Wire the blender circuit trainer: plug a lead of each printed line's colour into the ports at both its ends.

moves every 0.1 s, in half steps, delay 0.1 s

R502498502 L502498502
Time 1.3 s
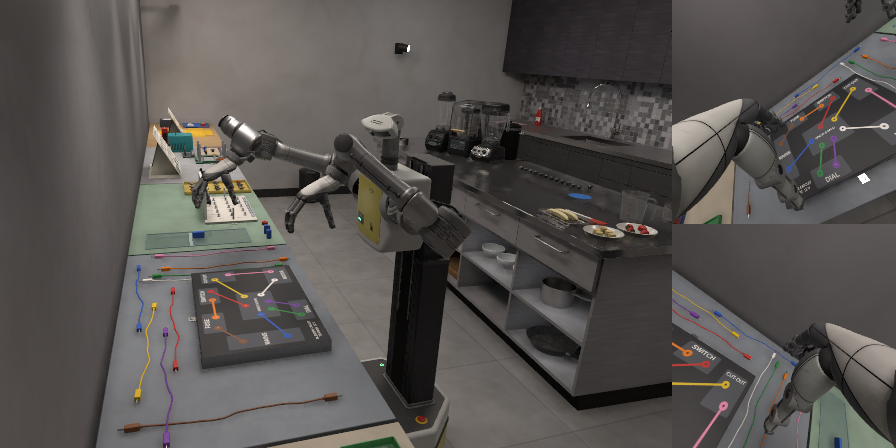C518 R411619649500600500405500468104t509490633i525612635m507613635r489613631e437586743 L491613586500600500595500532103t509510633i525388635m506387635r489387631e576600546

R502494502 L502496502
R501486504e500490498 L502486502e496492499
R501474504e498478498 L504474503e496478499
R503464505e498468498 L503462505e498466500
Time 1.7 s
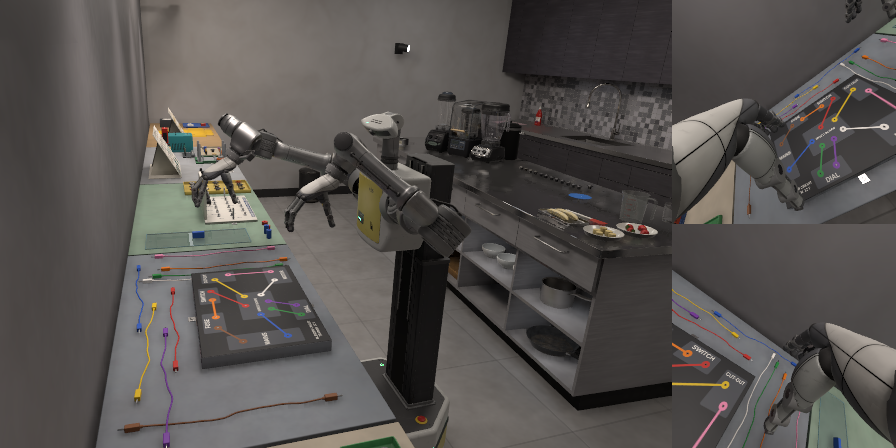C518 R411617649500600500405500468104t509490633i525612635m507613635r489613631e437586743 L491612586500600500595500532103t509510633i525388635m506387635r489387631e576599546

R504456503e501462496 L503456505e496460499
R502446502e501456494 L502448502e492458501
R502444502e501454494 L502446502e492456499
R502454502e500458498 L502452502e494458499
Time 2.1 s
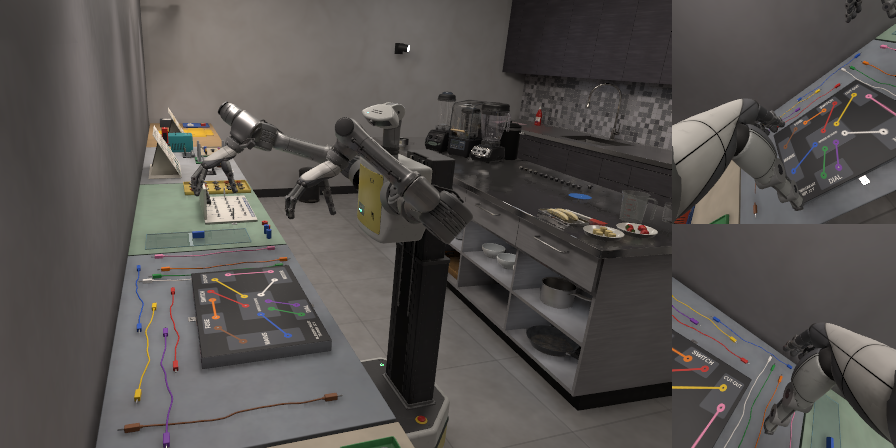C518 R411605649500600500405500468104t509490633i525612635m507613635r489613631e437574743 L491600586500600500595500532103t509510633i525388635m506387635r489387631e576588546

R502458502e500460498 L502456502e496460499
R501456504e500460498 L502456502e494462499
R501458504e498462498 L501458504e496462499
R501458504e498462498 L501458504e496460499
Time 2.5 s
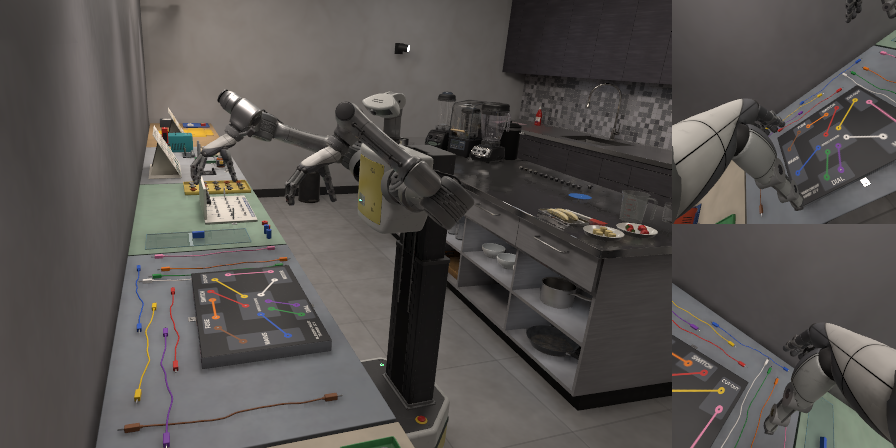C518 R411598649500600500405500468104t509490633i525612635m507613635r489613631e437567743 L491592586500600500595500532103t509510633i525388635m506387635r489387631e576581546

R502456502e499460496 L504456503e496460499
R502452502e501456496 L504452503e496458499
R504452503e501458496 L502452502e496458499
R503458505e498462498 L502458502e496462499
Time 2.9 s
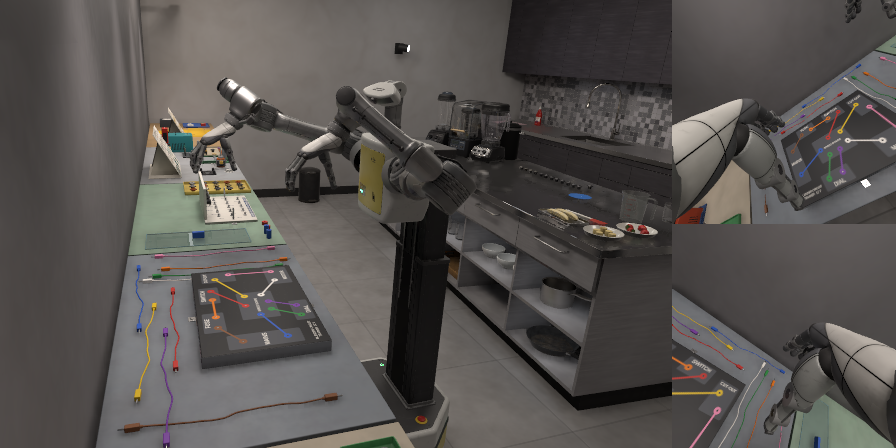C518 R411588649500600500405500468104t509490633i525612635m507613635r489613631e437558743 L491583586500600500595500532103t509510633i525388635m506387635r489387631e576572546

R501458504e498462498 L501458504e496462499
R502456502e499460496 L501456504e496460499
R502454502e501458496 L504454503e496460499
R501456504e501460496 L504456503e496462499
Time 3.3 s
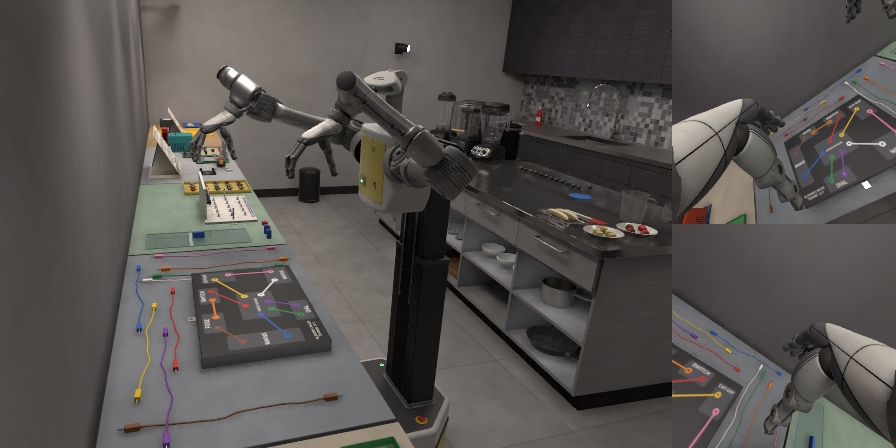C518 R411578649500600500405500468104t509490633i525612635m507613635r489613631e437547743 L491573586500600500595500532103t509510633i525388635m506387635r489387631e576561546

R501460504e498464498 L504460503e496464499
R503466505e498466498 L501464504e498464498
R502474502e496472497 L501474504e500472498
R502486502 L502486502
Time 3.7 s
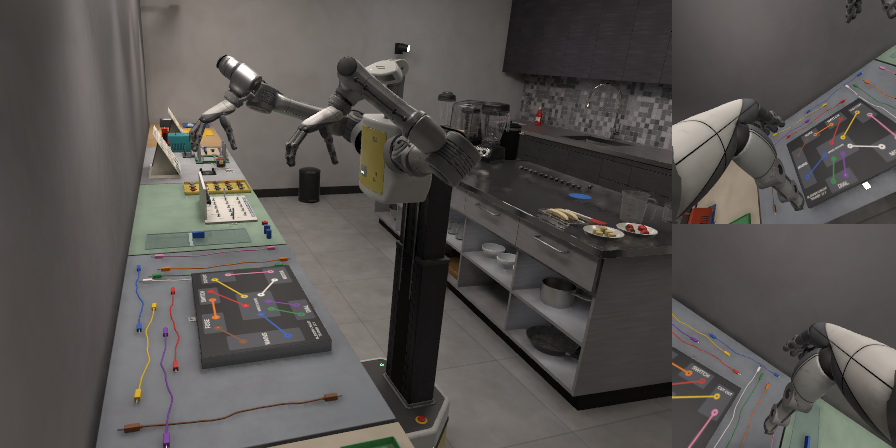C518 R411571649500600500405500468104t509490633i525612635m507613635r489613631e437539743 L491566586500600500595500532103t509510633i525388635m506387635r489387631e576553546

hold
hold
hold
hold
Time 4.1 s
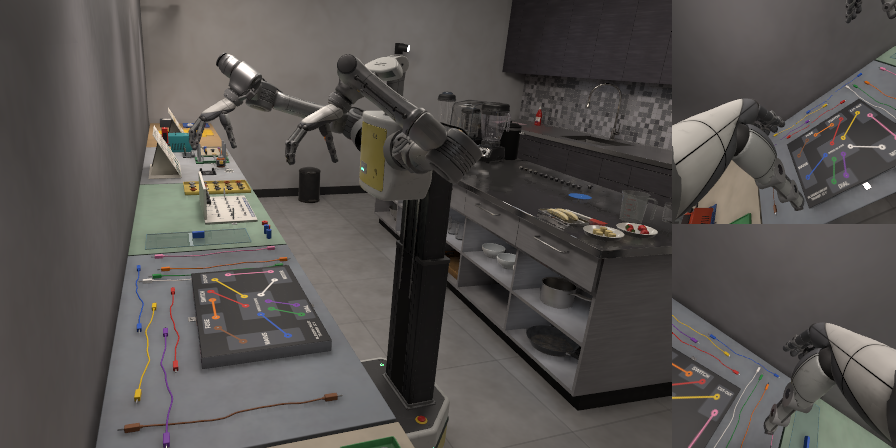C518 R411571649500600500405500468104t509490633i525612635m507613635r489613631e437539743 L491566586500600500595500532103t509510633i525388635m506387635r489387631e576552546

hold
Li499500500m500503500
Li497500500m499521497r499514501
Li494500500m499551481r499542493
Li493500500m500559454r500565465
Lm501542451r501555446
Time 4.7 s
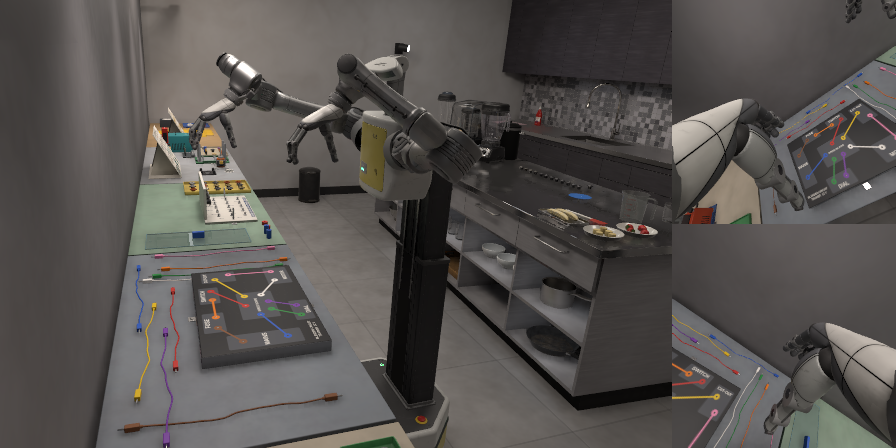C518 R411571649500600500405500468104t509490633i525612635m507613635r489613631e437539743 L491566586500600500595500532087t509510633i521388635m506424626r488416629e576552546

Li497500500m501516465r502528452
hold
Lm500501495r501501492
R501498504 Lr500499495
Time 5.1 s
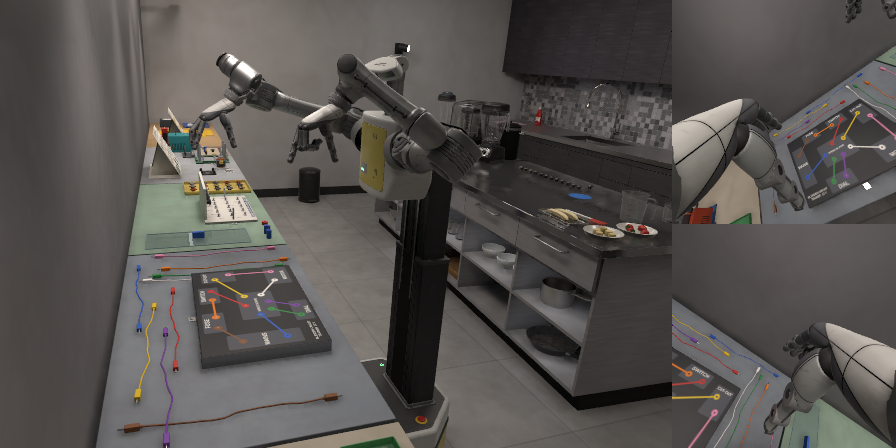C518 R411571649500600500405500468104t509490633i525612635m507613635r489613631e437539743 L491566586500600500595500532073t509510633i517388634m506453582r489458577e576552546

Ri499500500m500497500
Ri497500500m499479497r499486501
Ri494500500m499449481r499458493
Ri493500499m500440454r500435465
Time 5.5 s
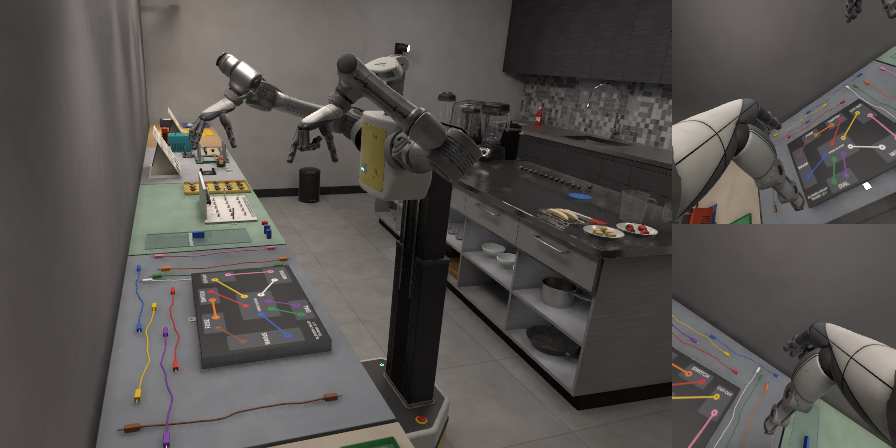C518 R411571649500600500405500468103t509490633i524612635m506607635r488611632e437539743 L491566586500600500595500532073t509510633i516388634m506453580r489457572e576552546

Rm501458451r501445446
Rm501484465r502472452
hold
Rm500500495r501499492
